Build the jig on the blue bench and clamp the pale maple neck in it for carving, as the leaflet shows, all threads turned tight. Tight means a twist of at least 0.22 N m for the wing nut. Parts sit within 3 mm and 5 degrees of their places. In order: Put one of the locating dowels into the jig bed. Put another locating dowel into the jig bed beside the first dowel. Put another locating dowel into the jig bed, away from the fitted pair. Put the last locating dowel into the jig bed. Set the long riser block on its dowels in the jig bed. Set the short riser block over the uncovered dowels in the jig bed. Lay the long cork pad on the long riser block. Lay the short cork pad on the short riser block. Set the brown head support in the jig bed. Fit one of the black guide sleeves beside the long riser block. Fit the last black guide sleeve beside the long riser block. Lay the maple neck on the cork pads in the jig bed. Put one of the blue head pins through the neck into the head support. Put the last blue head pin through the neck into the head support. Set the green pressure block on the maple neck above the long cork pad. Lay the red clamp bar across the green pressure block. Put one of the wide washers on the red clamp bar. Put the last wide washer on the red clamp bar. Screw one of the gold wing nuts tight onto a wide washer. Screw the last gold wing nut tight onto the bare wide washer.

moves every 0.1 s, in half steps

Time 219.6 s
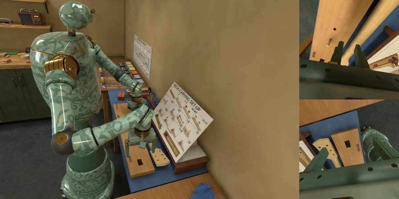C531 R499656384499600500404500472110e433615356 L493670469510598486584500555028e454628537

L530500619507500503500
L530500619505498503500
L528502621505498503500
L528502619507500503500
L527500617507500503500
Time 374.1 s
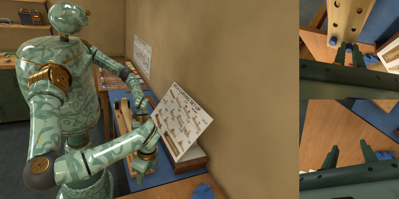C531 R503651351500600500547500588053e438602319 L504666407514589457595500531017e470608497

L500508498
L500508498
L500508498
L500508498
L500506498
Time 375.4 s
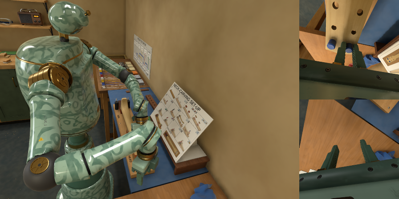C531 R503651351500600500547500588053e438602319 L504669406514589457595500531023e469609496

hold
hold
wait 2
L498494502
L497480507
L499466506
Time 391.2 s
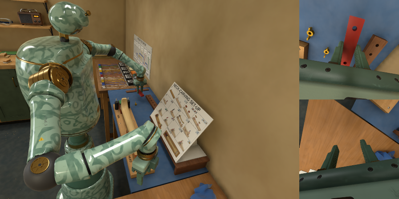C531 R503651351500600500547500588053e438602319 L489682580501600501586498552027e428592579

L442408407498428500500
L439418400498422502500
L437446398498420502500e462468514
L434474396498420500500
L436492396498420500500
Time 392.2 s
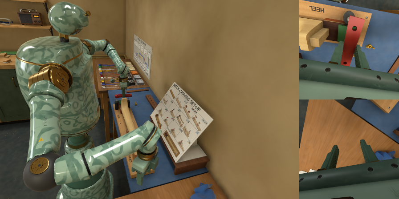C531 R503651351500600500547500588053e438602319 L459667532501600501474499597027e416585584

L487498480
hold
hold
L500500500500498500500
hold
hold
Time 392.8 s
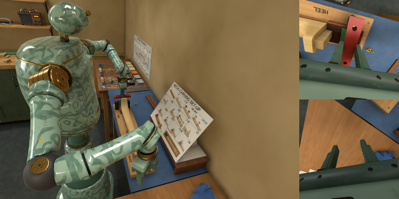C531 R503651351500600500547500588053e438602319 L458668531501600500469500595027e417585584

hold
L498500500
L498504498
L498506498
L500506498
L500508500
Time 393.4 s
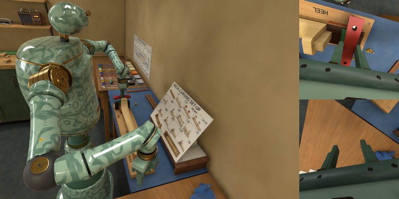C531 R503651351500600500547500588053e438602319 L458669530501600500469500595027e418586583

L500510500
L500510500
L500508500
L498504500
hold
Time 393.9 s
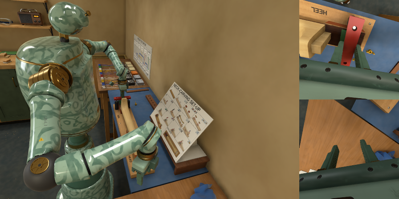C531 R503651351500600500547500588053e438602319 L458671531501600500469500595027e418587583

hold
hold
L500504500
L500512500
L500520500
L500526500
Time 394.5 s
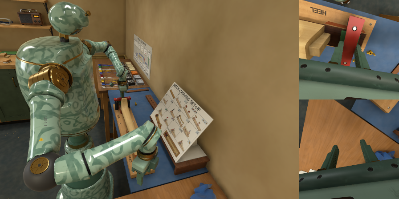C531 R503651351500600500547500588053e438602319 L458674530501600500469500595027e419588583

L500524500
L500516500
L498506500
L498500500500500500510
hold
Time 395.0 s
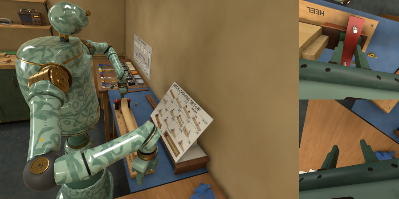C531 R503651351500600500547500588053e438602319 L458678531501600500469500595038e420589582

L500500500
hold
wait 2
R498500502 L500496500
R497500510 L500484500
R493500523 L500468500
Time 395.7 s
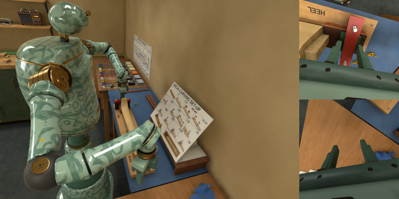C531 R503652353500600500547500588053e439602319 L458675531501600500469500595037e420589582

R490498542 L504444501
R488498556 L512422500
R489500550 L525412502
R491502534 L535414503500500502500
R496500515 L527432502
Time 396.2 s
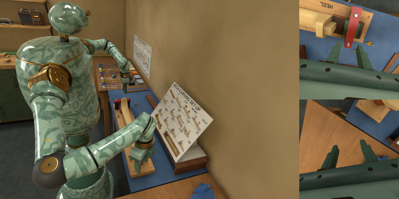C531 R500652364500600500547500588053e442604321 L463655531501600500470500595037e418582584

R499500504 L512454500
L502476500
hold
hold
hold
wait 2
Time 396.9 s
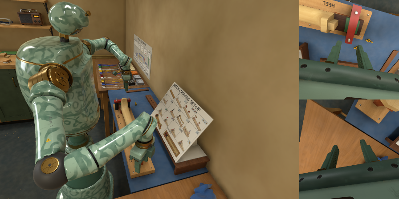C531 R500652364500600500547500588053e442604321 L464651531500600500469500595037e418581584

B500501506
B501504515
L500500502 B501507527
B502510538
R499498504 B502512548
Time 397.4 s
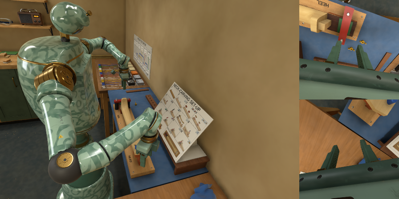C531 R506652374500600500541500591053e451604327 L458651538500600501463499593037e408581588

B503514557
B502516565
B503518572
B503520576
B503520579
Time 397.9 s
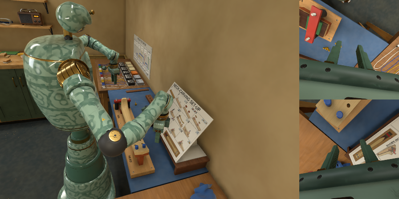C531 R521652411500600500518500598053e478604352 L435651559500600500442500581037e374581595

B502521581
B503521582
B503520580
B503519577
B502518572
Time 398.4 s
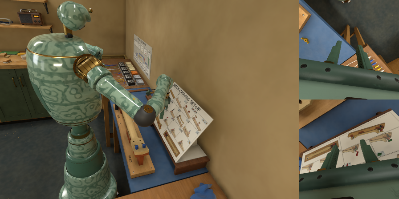C531 R525652459500600500488500599053e502604391 L400651576500600500420500561037e332581592

B502516565
B502514557
B503512549
B502510539
B501508529
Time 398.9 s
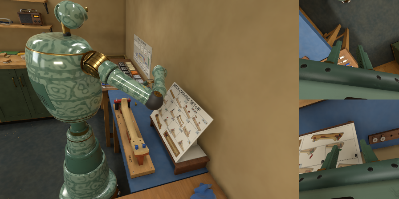C531 R520652491500600500469500595053e511604420 L374651581500600500410500544037e304581583

B501505517
hold
R502500498502500500500
hold
hold
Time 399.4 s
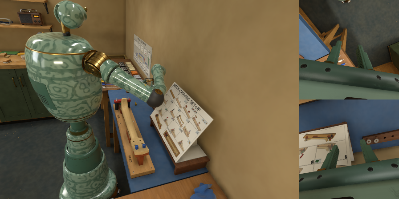C531 R519652496500600501466500594053e512604424 L371651581500600500409500541037e300581582

hold
hold
hold
hold
hold
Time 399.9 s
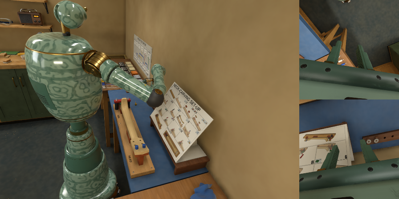C531 R519652496500600501466499594053e512604424 L370651581500600500409500541037e300581582

hold
R494500515500500500481
R489504534
R483522565
R483544593
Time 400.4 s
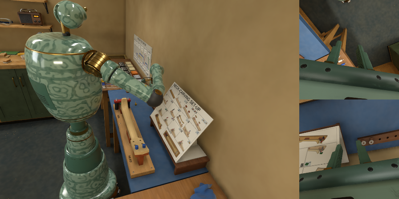C531 R517655506500600500466500594034e512608431 L370651581500600500409500541037e300581582

R494568610
R514582611e462570615
R553590583
R584592546
R585592512
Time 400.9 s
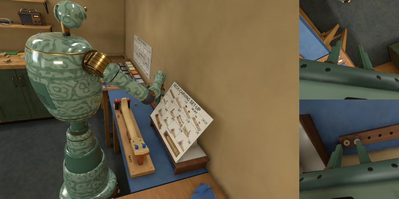C531 R528677527499600500466500594034e504623457 L370651581500600500409500541037e300581582

R566588492
R539570488
R517546493
R506524497
R502508498500500498500
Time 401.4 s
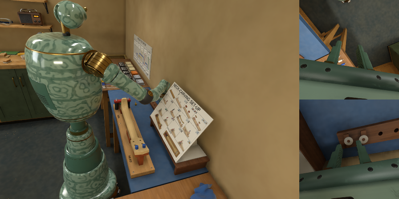C531 R535690526500600501466500594034e501625462 L370651581500600500409500541037e300581582

hold
hold
R496510499
R493522497
R495528497
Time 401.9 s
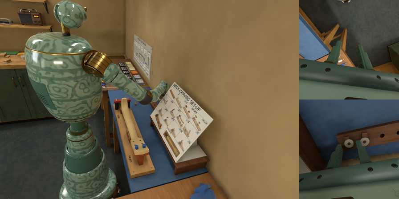C531 R534693525501600500466500594034e501626462 L370651581500600500409500541037e300581582

R498524498
R500516500
R500506500500500500466
hold
R500500500
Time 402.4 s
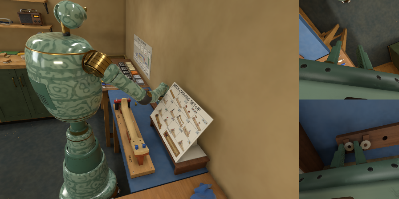C531 R534696525500600500466500594023e500627463 L370651581500600500409500541037e300581582

hold
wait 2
R500498498
R500484498
R498464500500498500500
R486436502500496500500
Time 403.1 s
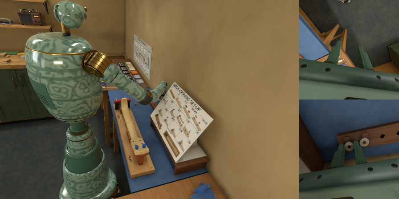C531 R534691525501600500465500594023e500626461 L370651581500600500409500541037e300581582

R468414505500494500500
R439406509498488500500
R413408513498482500500
R393430516498476502500
R385454517498474502500
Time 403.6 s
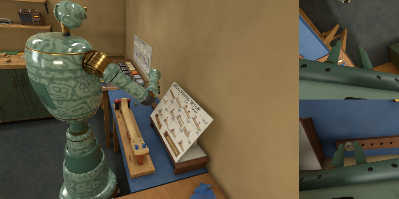C531 R514670528501600500451500587023e504624456 L370651581500600500409500541037e300581582

R381478517500474502500
R379492518500476502500
R379500518498476502500
R382500519498474502500e475518536
R387500516500476502500e471520537
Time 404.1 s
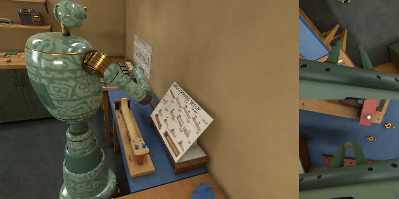C531 R483668533501600500433500574023e500626462 L370651581500600500409500541037e300581582

R397500515500478500500e473516536
R423502511500484500500
R453502507500490502500
R478502503
R492500501500498500500
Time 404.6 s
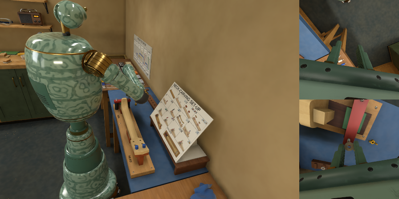C531 R469669535500600500426500567023e495629469 L370651581500600500409500541037e300581582

hold
hold
R500500498
R499504496
R497506496
R497508496
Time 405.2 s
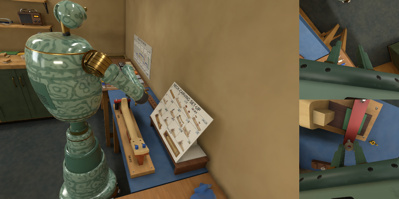C531 R468669534501600500425500567023e495629468 L370651581500600500409500541037e300581582

R497508496500500502500
R497510496
R500510498
R500510500
R500510500
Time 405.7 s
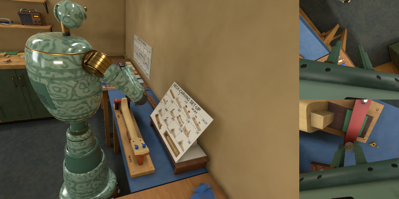C531 R468672534500600500425500567023e494631467 L370651581500600500409500541037e300581582

R500510500
R500510500
R500510500
R500510498
R500506498
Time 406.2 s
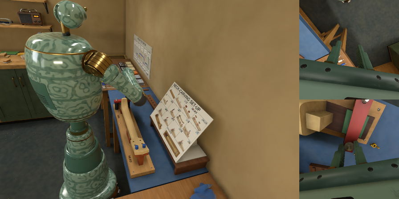C531 R468675534500600501425499567023e493632466 L370651581500600500409500541037e300581582

hold
R500500500
hold
R500500500500500500510
R500498500500500500509
hold
